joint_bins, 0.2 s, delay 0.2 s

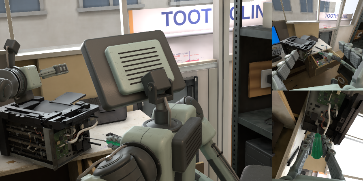R joints -36 2 29 140 -130 19 -126, 440 -380 827, 99 -15 1, 0 11 99, 20. L joints 65 47 -4 132 -70 68 28, 368 68 1216, 28 -95 -13, -92 -30 26, 116. Torso joints 278. Camera -230 761 1399, 42 -87 -26, -91 -42 -6

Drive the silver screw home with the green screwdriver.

137 124 138 132 128 153 214 0 128 128 128 128 128 128 128 255 128
